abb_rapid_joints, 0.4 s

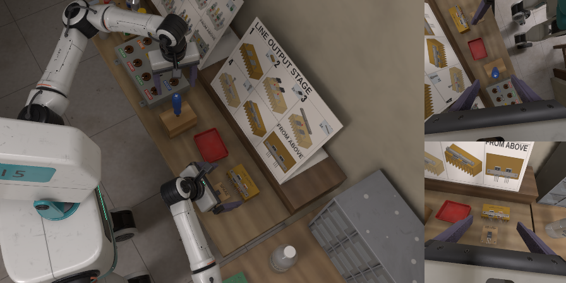R joints 67 17 -79 115 -148 94 76, 491 15 97, 63 14 -77, 21 -98 0, 128. L joints 106 58 -79 102 -76 111 -45, 426 303 255, 0 0 -100, -100 4 0, 90. Torso joints 304. Base. Camera 258 -380 1415, 17 38 -91, 95 -32 4
T_ROB_R: MoveAbsJ [67.4,17.4,-78.8,115.5,-147.7,94.5,75.6], vmax, fine, tool0;
T_ROB_R: g_MoveTo 128.0;
T_ROB_L: MoveAbsJ [105.6,58.1,-79.4,101.9,-76.2,111.1,-44.9], vmax, fine, tool0;
T_ROB_L: g_MoveTo 90.0;
Set_torso [303.6];
Set_base [0.0,0.0,0.0];

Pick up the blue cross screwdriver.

T_ROB_R: MoveAbsJ [65.1,18.4,-82.0,114.1,-153.9,89.8,76.2], vmax, fine, tool0;
T_ROB_L: MoveAbsJ [106.9,59.2,-83.7,103.4,-76.2,107.8,-50.8], vmax, fine, tool0;
T_ROB_L: g_MoveTo 70.0;
Set_base [-0.2,0.0,0.0];
